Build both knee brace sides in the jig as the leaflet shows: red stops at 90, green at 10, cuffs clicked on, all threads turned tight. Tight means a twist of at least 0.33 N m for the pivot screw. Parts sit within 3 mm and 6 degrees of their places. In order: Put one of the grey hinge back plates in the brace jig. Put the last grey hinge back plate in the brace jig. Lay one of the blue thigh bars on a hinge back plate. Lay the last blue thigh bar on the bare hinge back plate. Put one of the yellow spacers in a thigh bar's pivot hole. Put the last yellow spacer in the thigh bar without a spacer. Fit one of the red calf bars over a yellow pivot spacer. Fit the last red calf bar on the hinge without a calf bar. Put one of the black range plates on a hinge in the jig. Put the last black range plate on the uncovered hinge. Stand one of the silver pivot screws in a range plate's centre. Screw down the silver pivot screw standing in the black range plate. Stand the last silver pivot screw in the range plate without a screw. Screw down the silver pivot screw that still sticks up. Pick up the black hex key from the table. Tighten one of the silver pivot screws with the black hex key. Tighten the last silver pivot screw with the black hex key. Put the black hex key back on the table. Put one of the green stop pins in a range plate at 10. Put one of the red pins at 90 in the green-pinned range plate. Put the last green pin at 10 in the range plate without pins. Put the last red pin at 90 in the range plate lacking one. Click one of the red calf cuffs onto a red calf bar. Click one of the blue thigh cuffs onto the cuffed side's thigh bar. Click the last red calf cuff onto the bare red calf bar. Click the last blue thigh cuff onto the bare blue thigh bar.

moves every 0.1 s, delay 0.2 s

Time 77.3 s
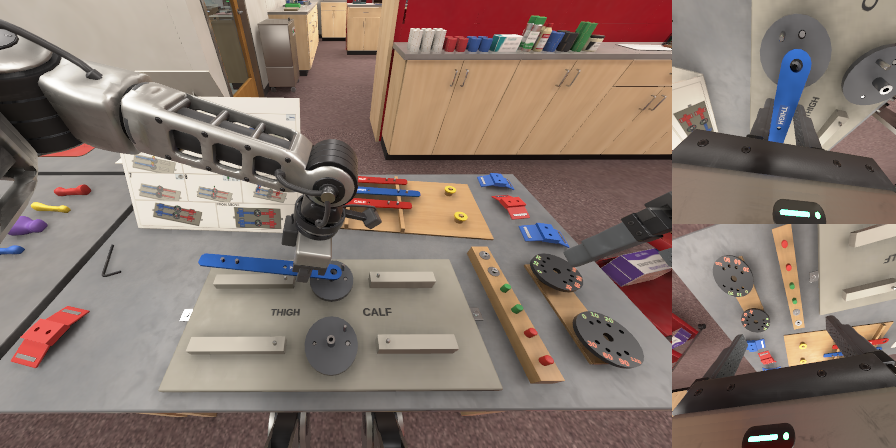C547 R588556287500597522400500500110e630529222 L485590303475597501500501400029e430515302 E500547

L497500500
hold
L499503500500500495500e490500498
Re499502500 L499506500500500490500e478502495
L499507500500500487500
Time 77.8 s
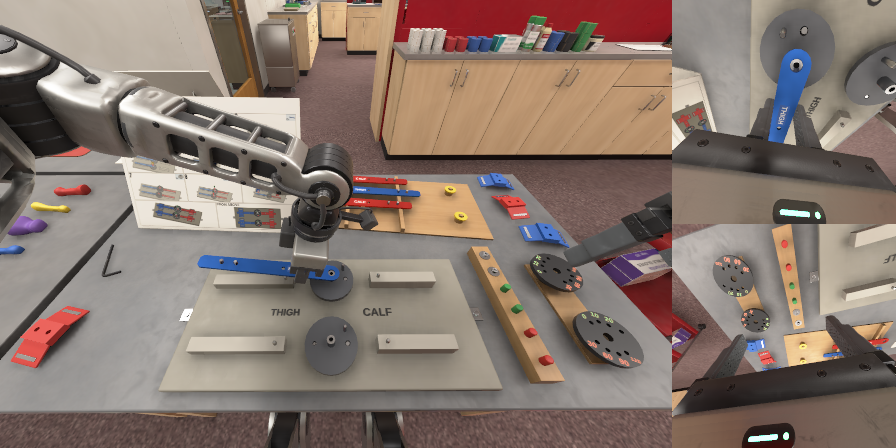C547 R588556287500597522400500500110e630529222 L484590303476597501500501400029e427515302 E500547

L500507499500500488500
L500505500500500492500
L501503500
L501505500
L501508500
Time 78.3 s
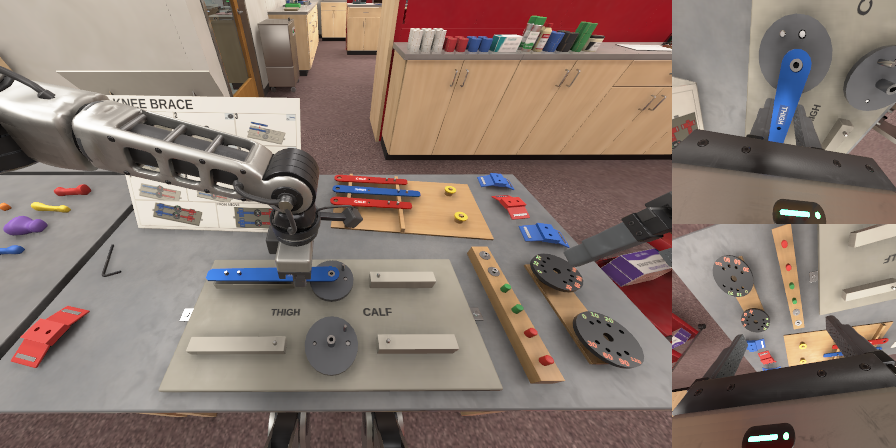C547 R588556287500597522400500500110e630530222 L484593303495600501500501400029e418518299 E500547

L500509500
L500508500
L500505500
hold
hold
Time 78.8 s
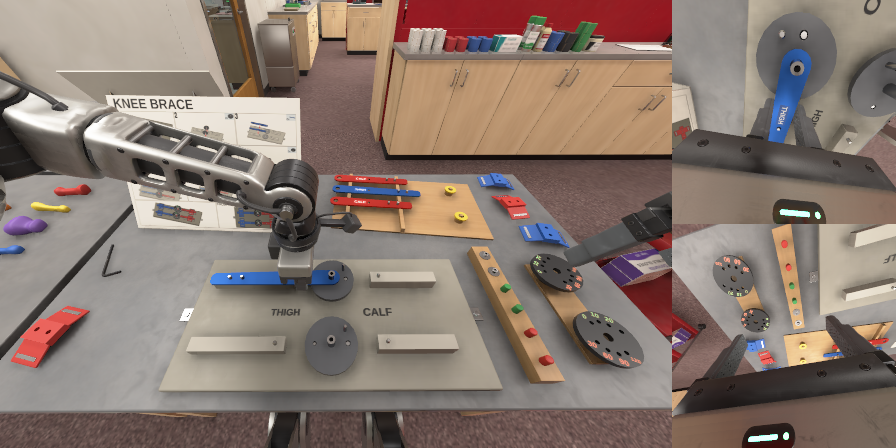C547 R588556287500597522400500500110e630530222 L484597303495600501500501400029e419520300 E500547

L500501500500500500512
hold
hold
hold
R499500501500500500460
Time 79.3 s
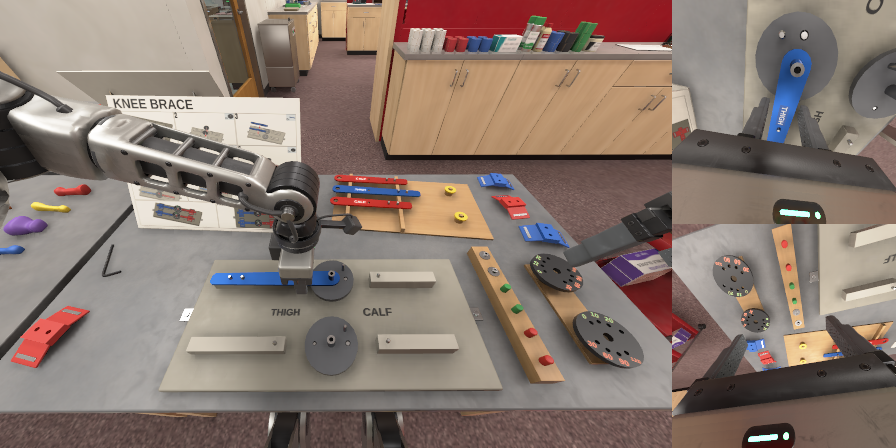C547 R588556287500597522400500500110e630530222 L484598303495600501500501400041e419520300 E500547

R497502505500503501460 L500497500
R493504511499506501460 L500492500
R486508521499511502467 L500481500
R479512532499517504500 L498472500
R475515540499522505500 L487468497
